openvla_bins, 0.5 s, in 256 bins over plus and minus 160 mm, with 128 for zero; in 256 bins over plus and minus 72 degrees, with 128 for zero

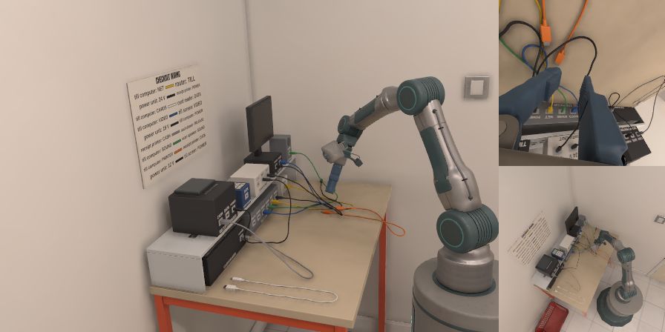R 304 90 1775, -30 95 8, -21 2 -98, 35. Base. Camera 1594, -8 -95 -31

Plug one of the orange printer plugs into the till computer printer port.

165 147 168 128 126 131 100 128 128 128
